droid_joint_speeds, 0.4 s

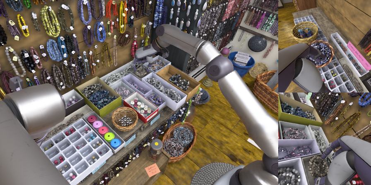R joints 1 57 34 7 59 -51, 724 -261 73, 6 -1 -100, 75 65 4, 25, tips 16 16 137, 25 84 138, 5 32 82, -11 29 72. L joints 3 15 74 144 -64 -83, 558 339 256, 42 -36 -83, -12 -93 34, 106, tips 17 12 136, 28 -115 137, 5 -116 138, -18 -116 134. Camera 186 335 725, 47 -51 -72, -70 -71 5

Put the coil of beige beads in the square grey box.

[0.00, 0.05, -0.04, -0.04, 0.02, 0.02, 0.90, 0.000, 0.000, 0.000, 0.000, 0.000, 0.000, 0.000, 0.000, 0.000, 0.000, 0.000, 0.000, 0.00, 0.00, 0.00, 0.00, 0.00, 0.00, 0.00, 0.000, 0.000, 0.000, 0.000, 0.000, 0.000, 0.000, 0.000, 0.000, 0.000, 0.000, 0.000]
